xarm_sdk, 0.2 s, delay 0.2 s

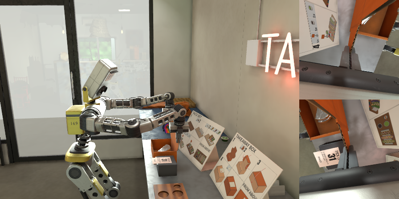R 591 -213 180, 0 21 -98, 100 2 0, 2. L 583 98 182, 1 -21 -98, -100 -2 -1, 2. Base. Camera 366 -1575 757, 4 97 -22, 100 -4 -2
right.set_servo_cartesian([591.4, -213.1, 180.3, 179.7, -12.1, 91.3])
right.set_gripper_position(16)
left.set_servo_cartesian([582.7, 97.5, 181.6, -179.7, -12.0, -88.7])
left.set_gripper_position(16)
base.move(0.0, 0.0, 0.0)

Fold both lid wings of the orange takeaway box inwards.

right.set_servo_cartesian([582.3, -211.6, 180.7, 179.8, -12.1, 82.3])
right.set_gripper_position(0)
left.set_servo_cartesian([573.8, 96.0, 181.6, -179.8, -12.1, -79.8])
left.set_gripper_position(0)
base.move(-0.1, -0.1, 0.0)
